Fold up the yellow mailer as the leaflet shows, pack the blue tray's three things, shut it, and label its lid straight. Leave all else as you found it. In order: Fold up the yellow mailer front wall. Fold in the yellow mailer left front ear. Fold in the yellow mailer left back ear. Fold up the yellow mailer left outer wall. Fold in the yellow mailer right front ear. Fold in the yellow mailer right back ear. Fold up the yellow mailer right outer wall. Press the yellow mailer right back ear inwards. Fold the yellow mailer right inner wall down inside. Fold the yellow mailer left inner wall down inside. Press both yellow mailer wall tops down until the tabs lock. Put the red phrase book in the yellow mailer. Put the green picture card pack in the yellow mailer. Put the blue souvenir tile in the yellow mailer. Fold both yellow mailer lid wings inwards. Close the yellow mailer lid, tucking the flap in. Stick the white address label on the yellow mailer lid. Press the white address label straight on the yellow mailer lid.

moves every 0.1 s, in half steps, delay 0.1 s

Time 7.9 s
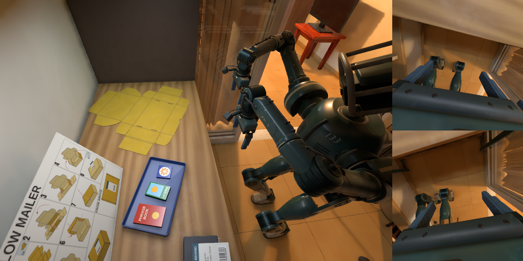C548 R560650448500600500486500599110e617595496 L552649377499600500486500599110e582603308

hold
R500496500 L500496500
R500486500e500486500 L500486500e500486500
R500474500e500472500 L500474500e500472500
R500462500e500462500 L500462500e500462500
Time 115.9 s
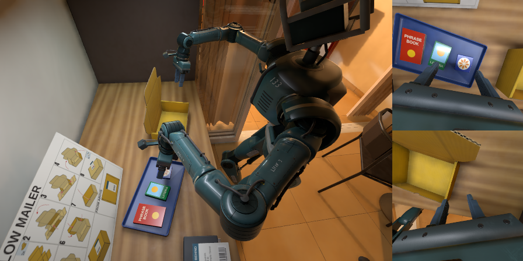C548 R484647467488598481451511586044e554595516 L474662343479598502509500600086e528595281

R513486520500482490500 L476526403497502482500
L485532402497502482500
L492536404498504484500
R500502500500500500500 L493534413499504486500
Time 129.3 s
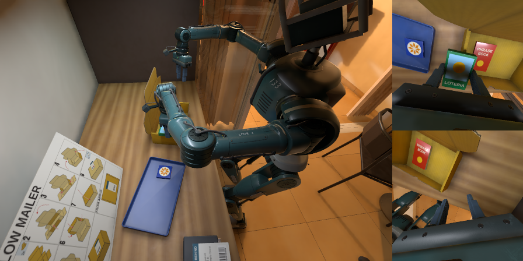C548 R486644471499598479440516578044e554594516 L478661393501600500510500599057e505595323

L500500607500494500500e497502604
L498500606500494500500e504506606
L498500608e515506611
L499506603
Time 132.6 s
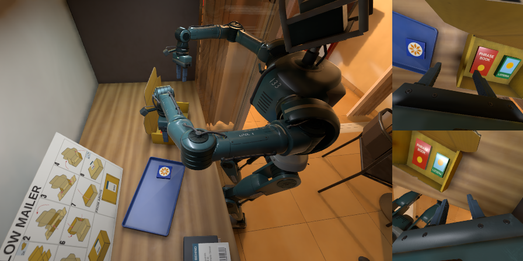C548 R487644471499598479440516578044e554594516 L476662385500600500505500600075e506595317

L497526405
L498532407
L498534410e532504442
L497534418
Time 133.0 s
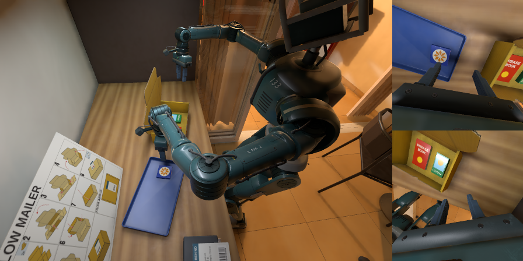C548 R487644471499598479440516578044e554594516 L475668364500600500505500600075e513598300

L496522448500502500500
L499510478
hold
hold
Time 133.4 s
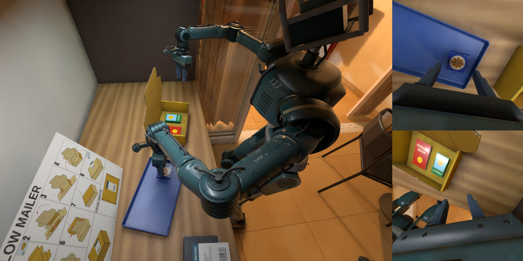C548 R487644471499598479440516578044e554594516 L475673352500600501506499600075e518599293

hold
L502524499500500500497
L502548499
L502550499
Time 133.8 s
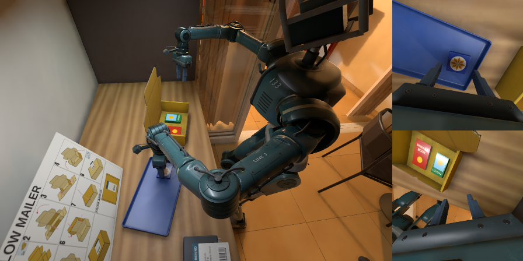C548 R487644471499598479440516578044e554594516 L475676352500600500506500600072e518599293

L500536500
L500530500
L500528500
L500518500
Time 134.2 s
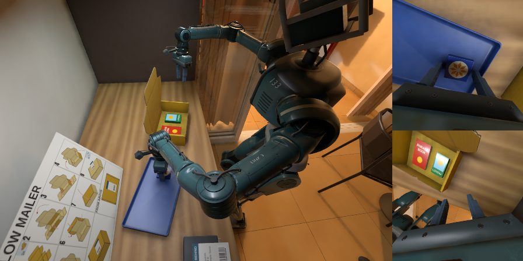C548 R487644471499598479440516578044e554594516 L475685352500600500506500600072e517604294

hold
hold
L500500500498500501494
hold
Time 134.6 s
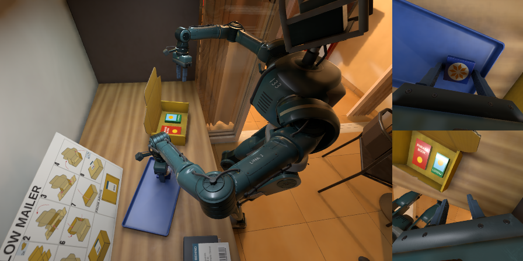C548 R487644471499598479440516578044e554594516 L475686352500600500506500600072e517605295

hold
L500498500500500500494
hold
L500500500502500499494
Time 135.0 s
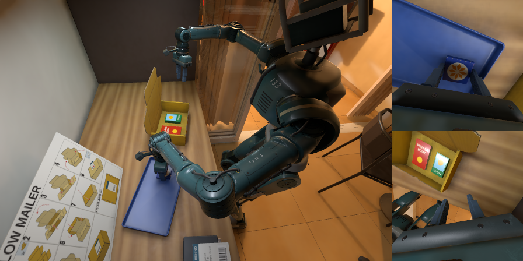C548 R487644471499598479440516578044e554594516 L475686352500600500506500600060e517605295

hold
L500502500500500500494
hold
hold
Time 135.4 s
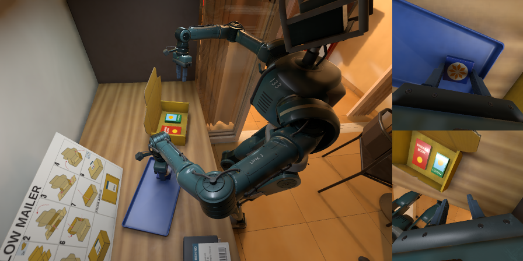C548 R487644471499598479440516578044e554594516 L475686352500600500506500600059e517605295

L500456500
L501414504e503462490
L504404529e494456505
L509422556e480466527
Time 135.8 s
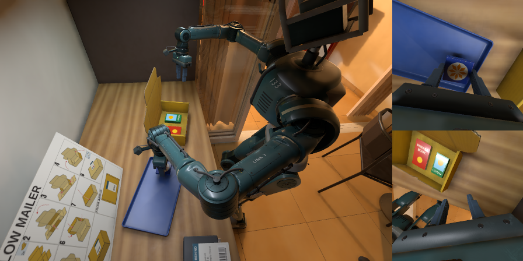C548 R487643471499598479440516578044e554594516 L475674353500600500506500600059e518601293

L508444578e470478547
L509462593e465486563
L509472600e463490575
L506478602e467492579
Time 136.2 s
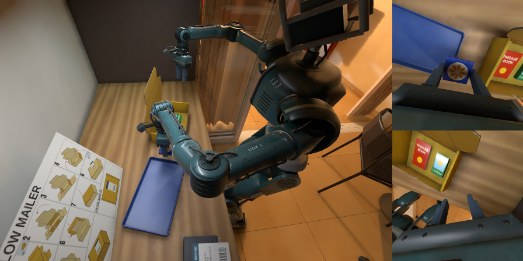C548 R487644471499598479440516578044e554594516 L478663371500600500506500600059e512595303

L502486603e470494587
L497494604
L494498604
L495504601500498500500
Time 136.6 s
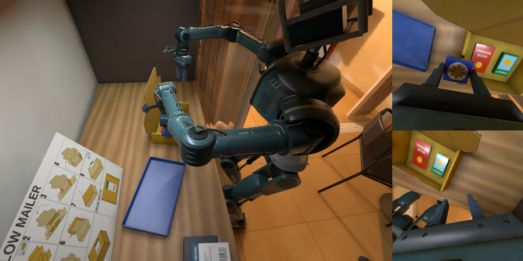C548 R487644471499598479440516578044e554594516 L477660394500600500506500600059e505594322

L495524591
L495548574
L495576541e502538550
L497592512e505546521
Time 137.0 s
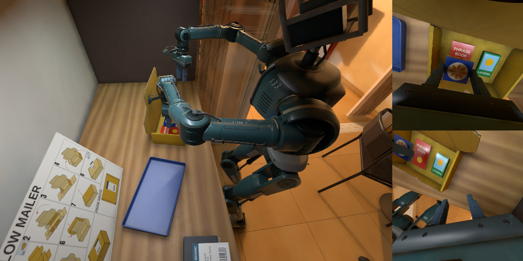C548 R487644471499598479440516578044e554594516 L477668412501600499505501600059e504599341

L499572498e503534508
L500542497
L499526498501500502500
L499524498500500500510
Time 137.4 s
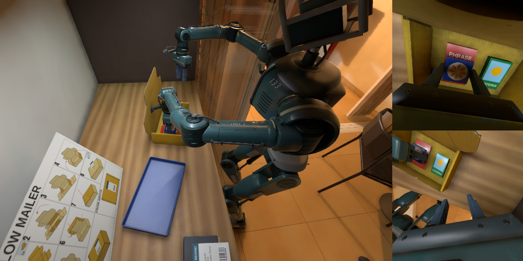C548 R487644471499598479440516578044e554594516 L477681412500600500505500600059e504606345

L499514498500500500509
L500504500
hold
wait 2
R494492509492488506500 L500454500
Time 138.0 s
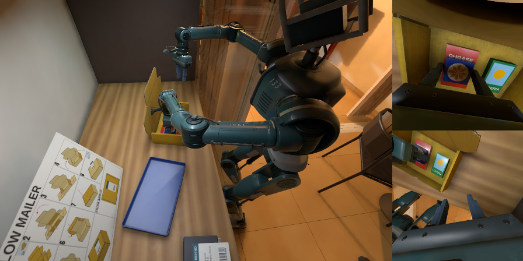C548 R487644471499598479440516578044e554594516 L476684412500600500505500600068e505608345

R489482518485478513500 L500410500
R485480521483474515500 L500400500502506503500
R482484516483474515500 L503416498506514505476e495454476
R476488508481474514500 L500434493510524507500e499460461
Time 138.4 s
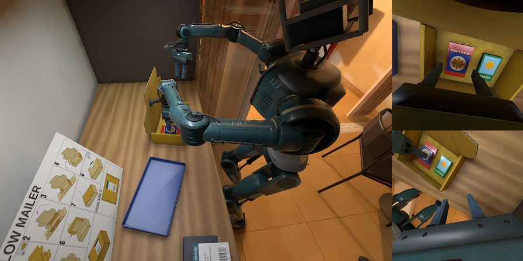C548 R485641474495595470429517568044e557595518 L476669412499600501507499600068e504601342

R471494504481474514500 L500448490513530510500
R468498501483474515500 L501456482514532512500
R469500498483476515500 L501460472514534512500
R470500497482476516500 L501468464516534511500
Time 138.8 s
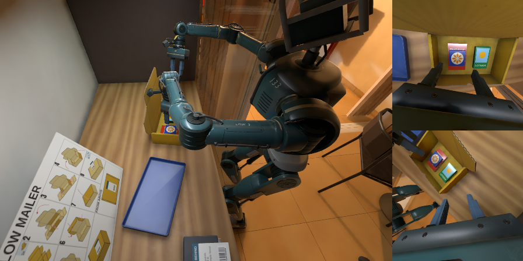C548 R478639476492590456415517550044e555598517 L477656410492599511528492596065e504594332

R470500497482474516500 L500476460516532511500
R469500498483474515500 L500480456515532514500
R468500497483474515500 L501482454515532514500
R469498498483474515500 L503482453514532512500
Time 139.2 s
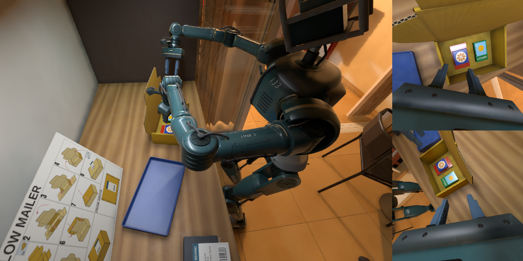C548 R472639475493582443405513530044e550601513 L477650401487596525552485584044e507593315

R467500499483476515500 L503482453514532512500
R460500497483478515500 L501484454516534511500e532504436
R458502496487482512500 L501484454516534511500
R472500496493490508500 L501482454514532512500
